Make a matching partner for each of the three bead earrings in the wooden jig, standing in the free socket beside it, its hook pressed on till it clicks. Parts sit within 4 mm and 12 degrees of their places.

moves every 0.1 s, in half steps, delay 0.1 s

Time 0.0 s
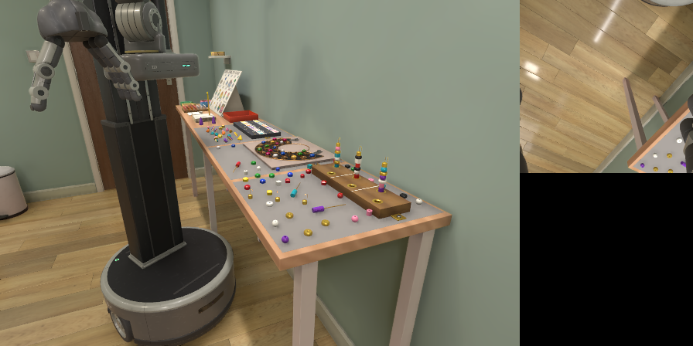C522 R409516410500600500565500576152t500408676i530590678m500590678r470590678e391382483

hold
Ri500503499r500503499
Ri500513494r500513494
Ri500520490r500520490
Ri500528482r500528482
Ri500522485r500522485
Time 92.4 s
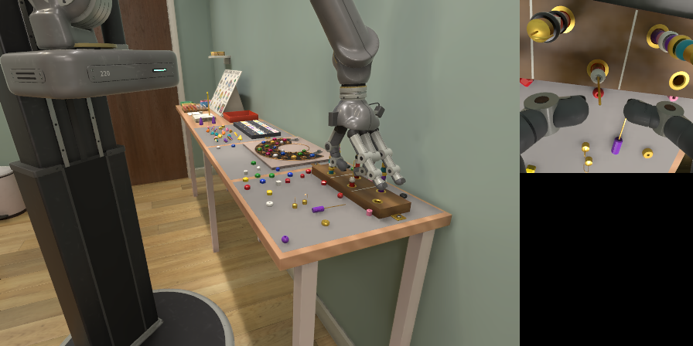C522 R554566420504600494551493414029t500473658i530617663m500525660r470623659e494418422

R485466484496436502500e480466460
R482468484497436500500e480468465
R484468485497436500500i500501499
R485466484497436500500
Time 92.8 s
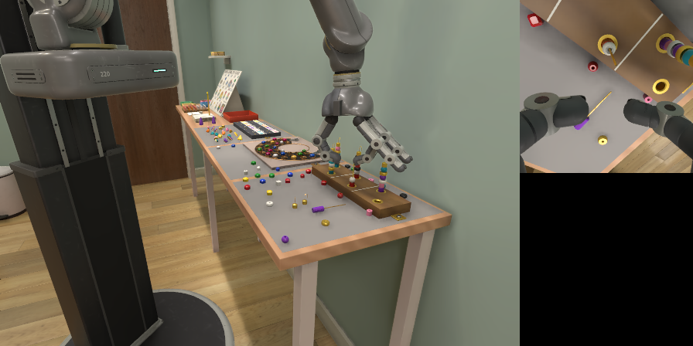C522 R551559416507600494586491450029t500473658i530625657m500525660r470622659e490410414

R485466484497436500500
R490466485496436499500
R498466487496436499500
R511468491499436499500
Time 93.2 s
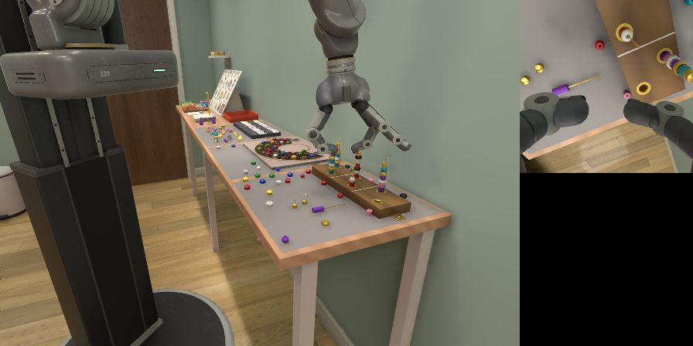C522 R548551413511599495599489498029t500473658i530625657m500525660r470622659e484403406

R524472495499436499500
R531478499498436496500
R534486505500436497500
R537488504500436497500
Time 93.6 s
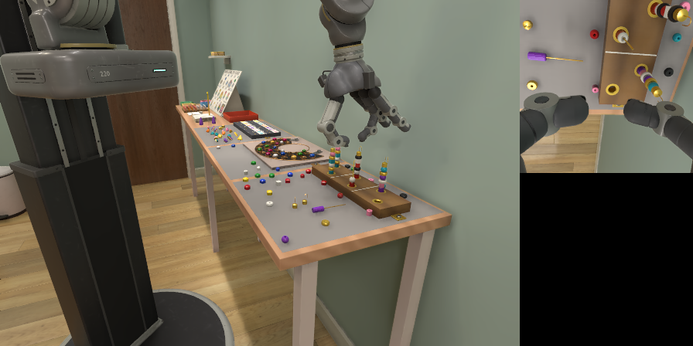C522 R554546413515599500588487546029t500473658i530625657m500525660r470622659e482402397

R538490503500436497500
R537492504501436496500
R537494507501436496500
R537496507501434496500
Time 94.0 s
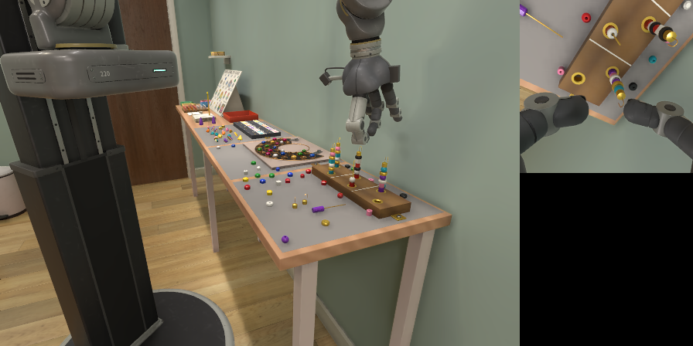C522 R562544414515599507555486582029t500473658i530625657m500525660r470622659e484407386

R538496506501434496500
R538496506501436496500
R538498506503436497500
R538502509503436497500
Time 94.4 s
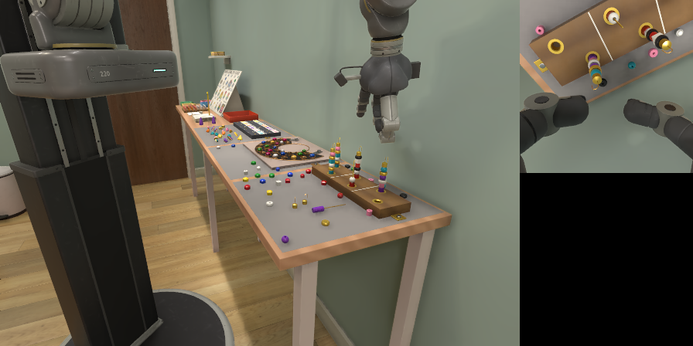C522 R570543416512598515508484598029t500473658i530625657m500525660r470622659e487416376

R540504507504436496500
R543508507504446498500
R546516507503468500500
R543542510501486499500
